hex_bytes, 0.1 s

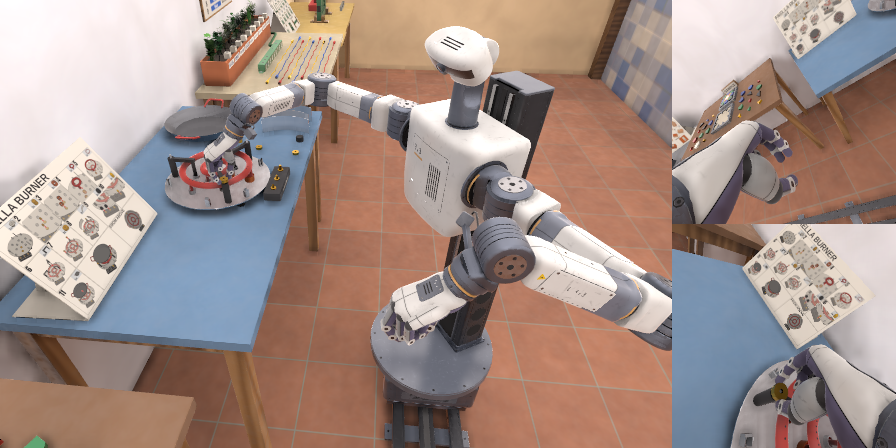R -348 705 1101, 0 100 0, -91 0 -41, 8, tips 7 30 124, 22 61 126, 7 45 70, -10 42 62, -21 41 56. L 123 596 452, 0 100 1, 100 0 5, 25, tips 15 -27 124, 24 -67 126, 7 -67 126, -10 -40 66, -21 -40 60. Base. Camera 819, 0 63 78, 100 1 0

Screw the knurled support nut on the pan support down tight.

800800800800800800FFF80E7FF7FA7F4801801800800800800800800800800800800800800800800800BDF800800800800800800800800800800800800800800800800800800
